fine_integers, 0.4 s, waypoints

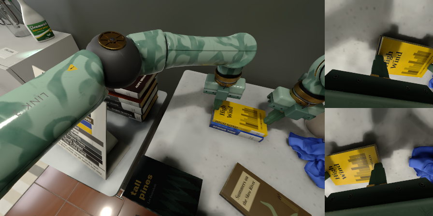R 524 -309 807, 3 10 -99, -22 -97 -10, 0. L 563 -141 807, -2 -10 -100, -22 -97 10, 0. Base. Head 9 52. Camera 225 11 1189, 61 9 -78, 15 -99 0
52440,-30946,80732,-30223,3400,-342,0,56275,-14133,80740,30240,-3360,-85,0,0,0,0,1500,9002

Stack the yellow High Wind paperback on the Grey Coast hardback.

52196,-31984,80766,-30218,3401,-339,0,56580,-12900,80747,30238,-3358,-82,0,-2,11,4,1495,9001
